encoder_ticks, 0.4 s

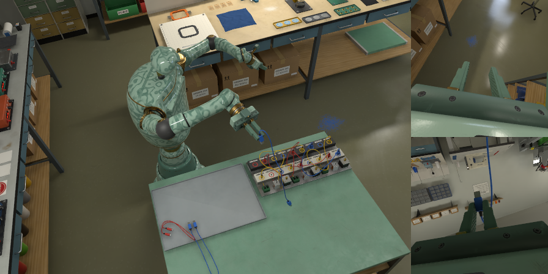R joints 146 40 -121 81 -159 96 -133, 614 -432 607, 70 -68 -21, 69 72 1, 14. L joints 80 64 -69 110 78 -112 114, 550 426 261, 56 45 -69, 61 -79 -2, 40. Torso joints 389. Base. Camera 683 -1288 1640, -21 61 -77, 97 21 -9
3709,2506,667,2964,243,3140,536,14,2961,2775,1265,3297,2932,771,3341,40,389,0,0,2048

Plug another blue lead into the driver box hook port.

3690,2456,673,2930,234,3132,557,0,2961,2776,1265,3298,2932,772,3341,40,389,0,0,2048
